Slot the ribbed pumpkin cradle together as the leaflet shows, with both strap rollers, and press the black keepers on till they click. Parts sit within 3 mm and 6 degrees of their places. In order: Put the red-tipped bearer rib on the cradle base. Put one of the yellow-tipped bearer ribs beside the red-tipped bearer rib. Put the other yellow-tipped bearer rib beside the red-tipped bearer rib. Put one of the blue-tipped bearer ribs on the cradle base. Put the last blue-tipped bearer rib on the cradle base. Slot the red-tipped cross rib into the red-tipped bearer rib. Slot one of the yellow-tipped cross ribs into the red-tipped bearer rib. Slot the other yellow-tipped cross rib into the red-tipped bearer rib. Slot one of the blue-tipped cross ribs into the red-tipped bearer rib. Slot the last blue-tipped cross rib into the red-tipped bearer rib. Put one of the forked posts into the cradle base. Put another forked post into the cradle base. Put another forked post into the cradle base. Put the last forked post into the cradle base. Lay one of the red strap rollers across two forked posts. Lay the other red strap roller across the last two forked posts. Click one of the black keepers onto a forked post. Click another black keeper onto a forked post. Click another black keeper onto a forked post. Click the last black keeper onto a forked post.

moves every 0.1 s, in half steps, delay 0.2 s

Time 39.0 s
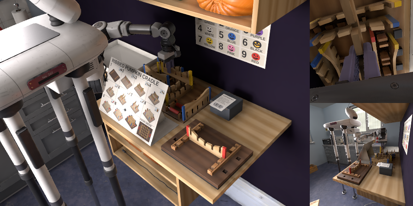C538 R498718584499600501427500432009e416666619

R559498409e596496478
R553500406
R546500402
R539500399
R532498395
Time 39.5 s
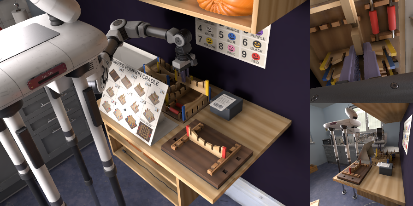C538 R513718560499600501427500432009e441663612

R524500394
R519500394
R518500393
R518498393
R518498393
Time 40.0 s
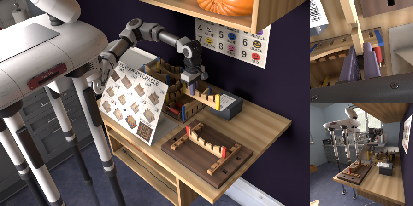C538 R520718532499600501427500432009e462660599

R518500393
R518500393
R514516404
R511542425
R508562453
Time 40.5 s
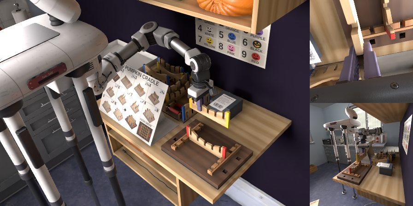C538 R525719504499600501427500432009e479659581

R504566479
R500556496e508538502
R500540500e504530504
R502522501e501512503
R500508500
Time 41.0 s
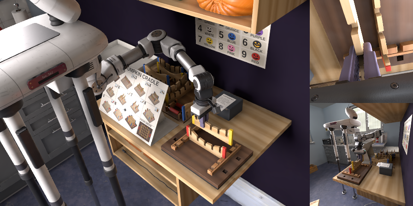C538 R526734497500600501427500432009e484668576

hold
hold
hold
R501516503
R500532504
R499538502501500498500
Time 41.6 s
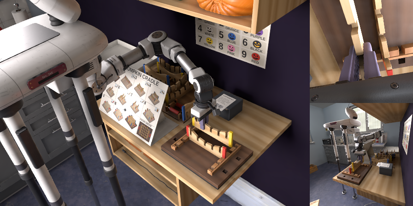C538 R526735497500600501427500432009e484668576

R500536500
R498530499
R500526500
R500522500
R500520500
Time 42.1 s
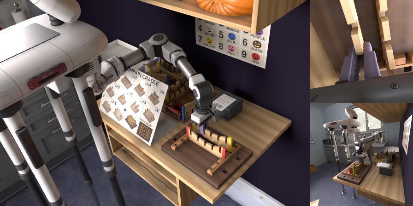C538 R526744498501600501427501432009e485672576

R500512500
hold
hold
R499500502500500500511
hold
hold
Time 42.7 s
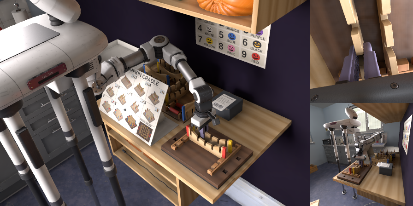C538 R526747498500600501427501432009e485674576

hold
R500500500
hold
R501496498
R500478500
R500456500
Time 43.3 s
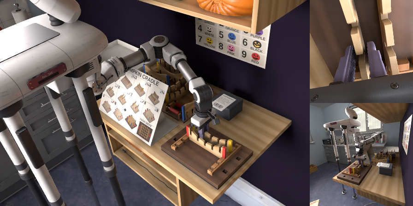C538 R526747498500600501427501432020e485674576

R500428500
R499408502500498500500
R495402515500490500500
R489412530499482502500
R485446548499474502500
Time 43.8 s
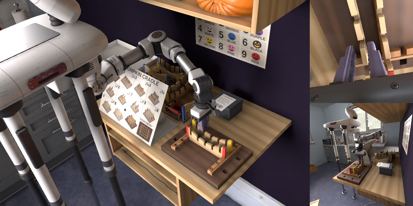C538 R525730498501600501428502431020e483664578

R481480560500466500500
R481498564500462500500
R480502566500462500500
R480502566500462500500
R480502566499462502500
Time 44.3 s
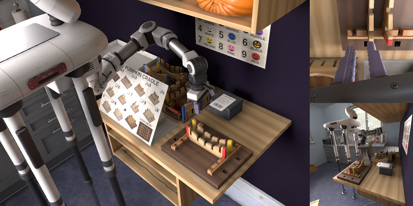C538 R521721512501600501450501413020e472658590

R480502566499462502500
R480502566500462500500
R480500566500462500500
R480500566500462500500
R480502566502464501500e447500534
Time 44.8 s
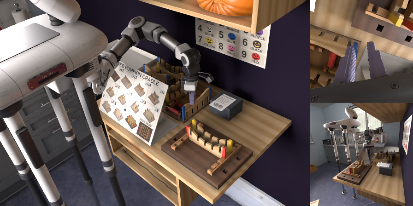C538 R515721530500600500483501401020e458656601

R480502566502464501500
R480500566499462502500
R480500566499462502500
R480502566500462500500
R480502566500462500500
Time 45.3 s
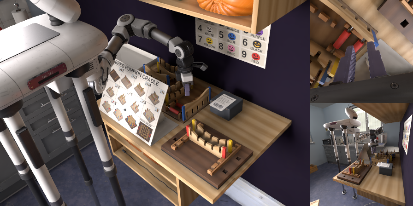C538 R510721548500600500518500402020e443656609

R480500566500462500500
R480500566502462501500
R481502564502464501500
R483502561500466500500
R485500553500470500500
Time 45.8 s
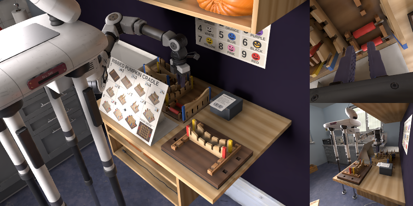C538 R505722565499600501551501414020e428654614

R488500543500476500500
R491500531500482500500
R495500520500488500500
R496500509
hold
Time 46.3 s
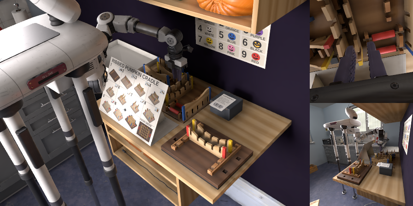C538 R501722577500600500570500428020e420654615

R500500500
hold
hold
hold
R487514496500500500497
R470528492
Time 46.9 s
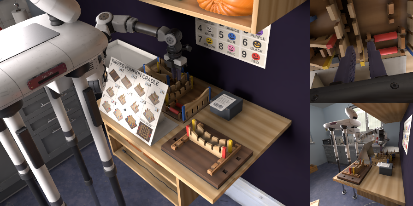C538 R501722578500600500570500429020e420653615

R466546492500502500500
R472558493
R485562495
R494558499
R500558500
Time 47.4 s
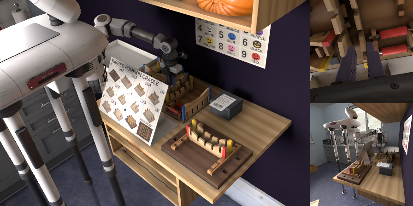C538 R494733576499600500570500428017e416657616

R500558500
R500556500
R500554500
R500544500
R500530500
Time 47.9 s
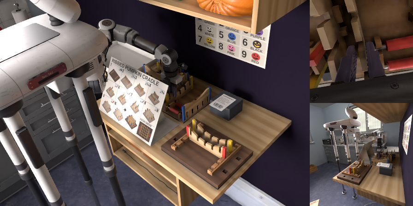C538 R494749576499600500570500428017e419665618

R500514500
hold
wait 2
R500500500500500500483
hold
hold
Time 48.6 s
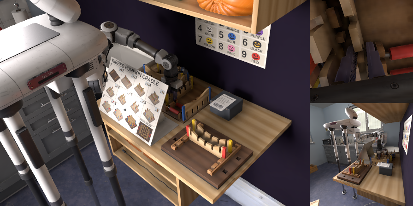C538 R494753576500600500570500428017e420667618

hold
hold
hold
R500490500
R500472500
R500446500e491476496
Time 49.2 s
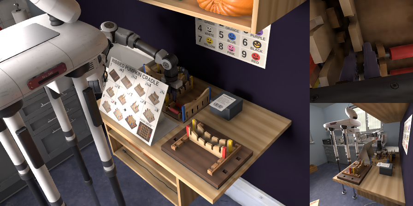C538 R494753576499600500570500428009e420667618

R500422500e485466495
R500408500e484458492
R499406502
R500414500
R500428500
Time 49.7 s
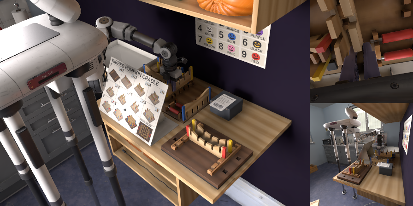C538 R494733576500600500570500428009e416658617

R500446500
R500462500
R501478498
hold
R500498500
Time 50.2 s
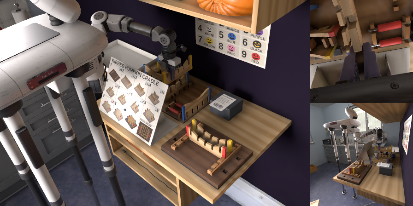C538 R494719576499600500570501428009e414651615

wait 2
R509500487500508500500
R519500471500516500500
R530500453502524501500
R539500439500532500500
R545500433500538500500
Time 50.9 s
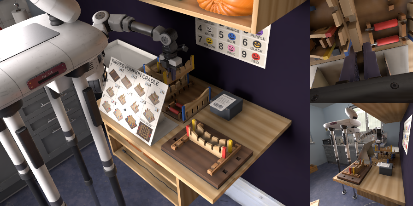C538 R497719572499600500564501423009e421651614

R545500431500538500500
R546500429501538498500
R545500427499538497500
R543500427498538499500e577516471
R539500430500538500500
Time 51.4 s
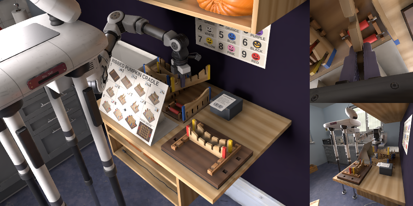C538 R509719554499600501534501406009e442653609

R531500428500538500500
R524498425500538500500
R516498423499538497500
R509500424499538497500
R501500422500538500500
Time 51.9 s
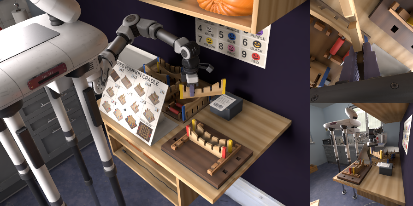C538 R518719534499600501499501400009e459655599

R494500421500538500500
R486500420498538499500
R480500419498538499500
R478498418500538500500
R480498419500538500500
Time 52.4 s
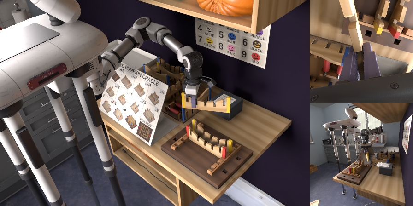C538 R516719513500600501464501407009e472656589

R480500419500538500500
R479504420500538500500
R482524428500534500500
R486548444498526499500
R492564467498514499500
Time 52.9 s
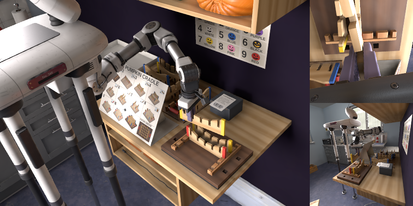C538 R511720492500600502434501425009e483657574

R496566489e514540494
R498552499
R500534500
R500516500500500500500
hold
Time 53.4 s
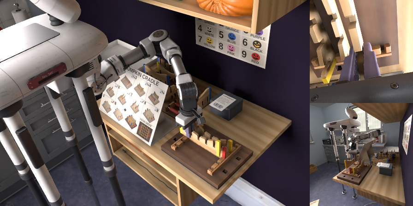C538 R510735486500600501427501431009e487666571

hold
R499516502
R499532502
R499538502
R502536501
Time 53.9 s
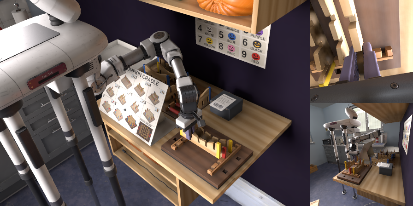C538 R509739486500600501427501431009e487668571

R500532500
R500526500
R500522500
R500518500
R500510500
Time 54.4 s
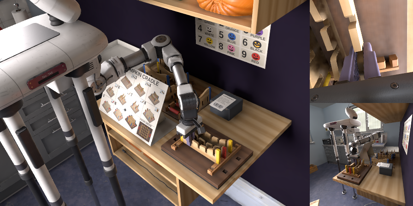C538 R509747486500600501427500431009e488672571

hold
hold
R500502500500500500511
hold
hold
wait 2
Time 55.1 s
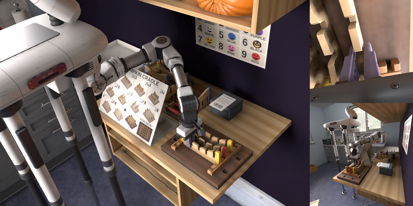C538 R509749486500600501427501431011e488672571

hold
R500488500
R500470500
R500442500
R500416500
R501400507500498500500
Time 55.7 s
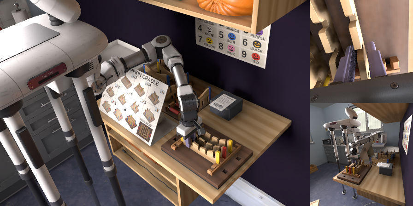C538 R510745486500600501427501431020e487669571

R505398521499492502500
R510420543499482502500
R515456568500470500500
R519486583500464500500
R520498586502462501500
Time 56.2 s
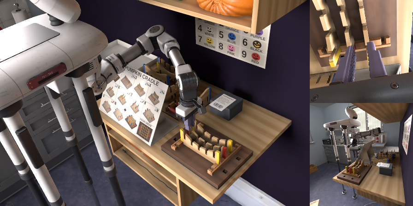C538 R511722492500600500434500425020e480658579

R520502586502462501500
R521502589500462500500
R519502588500462500500
R517500587500462500500
R511500586500462500500
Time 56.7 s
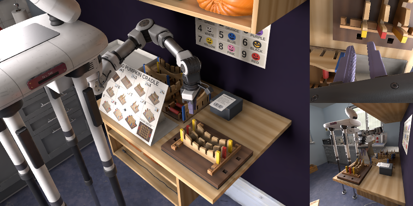C538 R516721513500600500461500408020e470657590

R505500585502462501500
R497502583502464501500
R489502581500464500500e443502539
R480500581500462500500e439502537
R472500580500462500500
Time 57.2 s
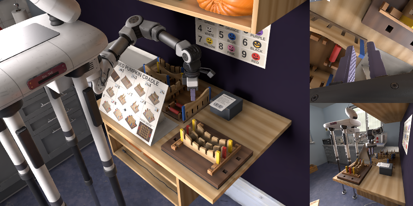C538 R517721538499600500498500400020e454656604

R465500579502462501500
R459502578502462501500
R455502576500462500500
R455500576500462500500
R455500573500464500500
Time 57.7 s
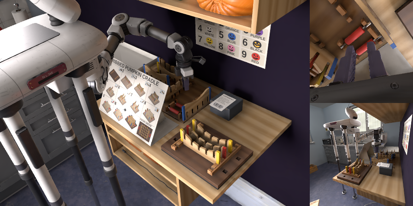C538 R508722559499600500533501406020e434655612

R455502573500464500500
R460502567502468501500
R465500556501472503500
R475500541499480502500
R483500530500486500500
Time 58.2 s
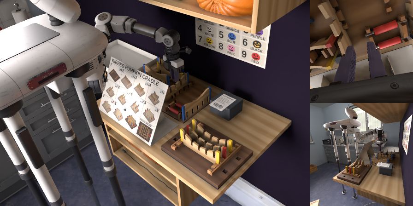C538 R497722578499600500561501421020e415653615

R491500518500492500500
R496500507
hold
hold
hold
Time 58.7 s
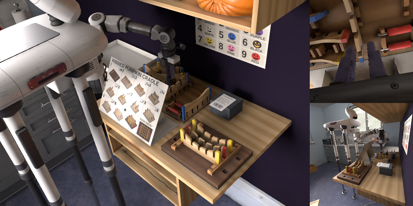C538 R493722583499600500568500427020e410653616

R484514496
R469530491
R465548489500498500500
R472558493
R484564496
R494562499
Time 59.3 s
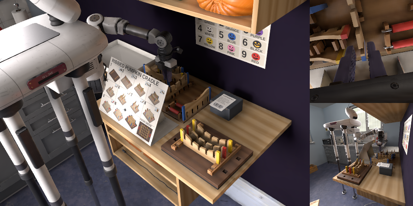C538 R487729581499600500569501427020e406657617

R501560498e511536510
R500560500
R500560500
R500558500503500499500
R500546500
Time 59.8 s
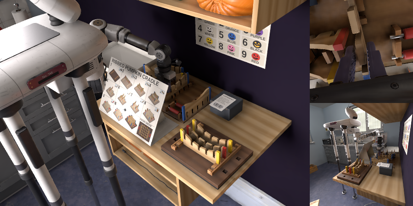C538 R486746581499600500569501428020e408665619

R500532500
R500516500
hold
hold
hold
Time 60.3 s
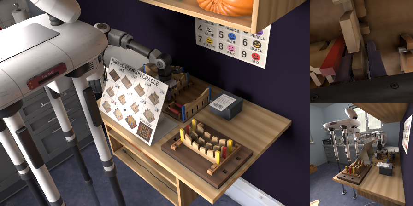C538 R486755581499600501569501428020e410669619

hold
R500500500500500500480
hold
hold
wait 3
R500490500
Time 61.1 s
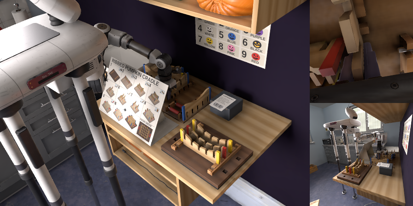C538 R486755581499600501569501427009e410669619

R500472500
R500446500
R498422499
R500408500
R500404500
R500414500
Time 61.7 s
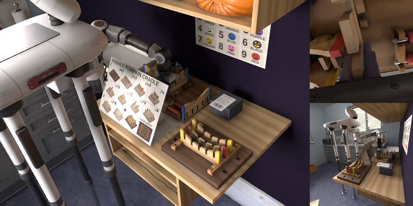C538 R486742581499600501569501428009e407660618

R500428500
R500446500
R500462500
R500478500
hold
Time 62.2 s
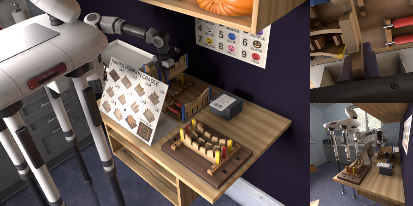C538 R486723581499600501569501427009e404652615

hold
hold
hold
R509500491500508500500
R521500479500516500500
R535500466500524500500
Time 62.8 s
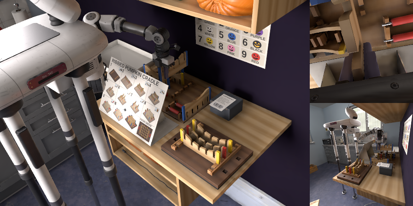C538 R486721581499600501569501427009e405652615

R543500454500532500500
R547498450501536498500
R550498449501538498500e572514495
R551498447498538499500
R550500444498538499500
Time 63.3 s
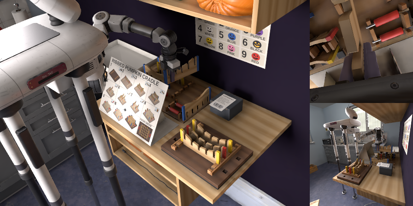C538 R497721570499600501547501412009e422653615

R547500445500538500500
R547500445501538498500
R545500444499538497500
R540500442498538499500
R537498440500538500500
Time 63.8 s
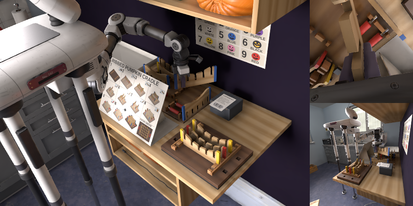C538 R510721556499600501513501401009e441656610

R534498436501538498500
R530500435501538498500
R528500436498538499500
R524500434498538499500
R521498430501538498500
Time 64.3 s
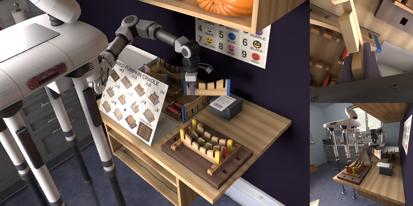C538 R519721539499600501477501403009e457658602

R520498429501538498500
R521498430498538499500
R521500430498538499500
R520504432500536500500
R519526440500532500500
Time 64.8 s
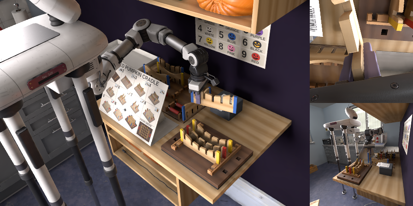C538 R525721521500600500444500417009e471660590

R515550452499526497500
R509566473499516497500
R503564490
R501550498
R500534500
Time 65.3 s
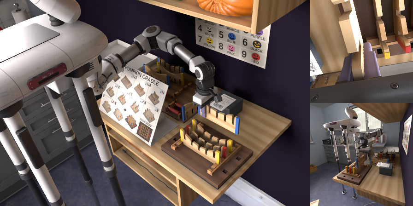C538 R529732509500600501427501432009e479666583

R500516500
hold
hold
hold
hold
R499516502
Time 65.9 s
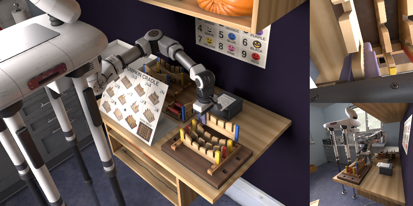C538 R529738509500600501427501432009e480669583

R498532504
R499538502
R498536499
R498530499
R500526500
